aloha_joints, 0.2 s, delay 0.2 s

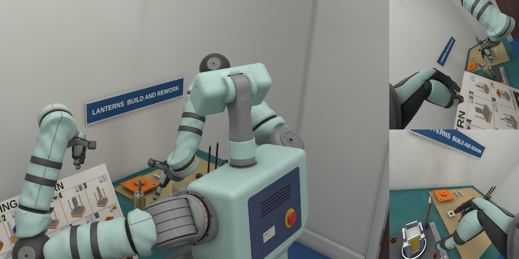R joints 137 35 -124 136 -137 88 -10, 422 -104 123, 36 23 -90, 52 -86 -1, 49, tips 13 -2 105, 13 81 106, 5 37 62. L joints 60 52 8 122 139 -132 59, 426 201 324, 10 -14 -98, -58 80 -17, 9, tips 13 -29 105, 18 -50 105, 4 -50 106. Torso joints 201. Base. Camera -573 1013 957, 57 -73 -39, -78 -63 5
[1.054, 0.905, 0.146, 2.137, 2.423, -2.305, 1.034, 0.11, 0.013, -0.029, 0.105, 0.018, -0.050, 0.105, 0.004, -0.050, 0.106, 2.387, 0.615, -2.160, 2.373, -2.388, 1.537, -0.181, 0.60, 0.013, -0.002, 0.105, 0.013, 0.081, 0.106, 0.005, 0.037, 0.062, 0.201, 0.000, 0.000, 0.000]

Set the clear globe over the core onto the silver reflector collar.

[1.054, 0.905, 0.146, 2.136, 2.423, -2.306, 1.033, 0.10, 0.013, -0.029, 0.105, 0.018, -0.050, 0.105, 0.004, -0.050, 0.106, 2.450, 0.817, -2.244, 2.242, -1.936, 1.568, -0.662, 0.60, 0.012, -0.002, 0.105, 0.013, 0.082, 0.105, 0.005, 0.037, 0.062, 0.201, 0.000, 0.000, 0.000]
